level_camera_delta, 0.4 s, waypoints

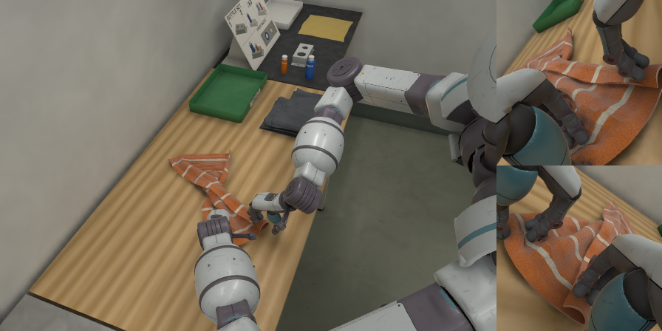R 56 1098 849, 4 100 7, -77 -1 64, 51, tips 22 22 153, 30 94 154, 6 94 154. L -86 1113 799, -1 100 8, 15 8 -99, 23, tips 21 -32 153, 29 -72 155, 6 -79 155. Base. Camera 1136, 0 70 71, 100 0 0

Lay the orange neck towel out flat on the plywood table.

R499508500500500500501t500500500i500500500m500500500 L499502502501500500484t500492500i500510501m500508500
